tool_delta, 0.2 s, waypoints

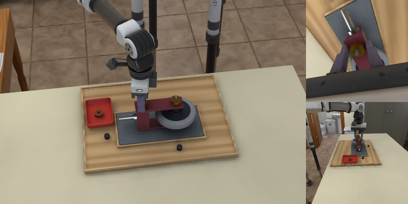R -45 1100 1041, 0 100 -1, 5 1 100, 37. Base. Camera 1227, -1 73 69, 100 1 0

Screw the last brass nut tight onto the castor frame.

R500500500500500438500 B500500500
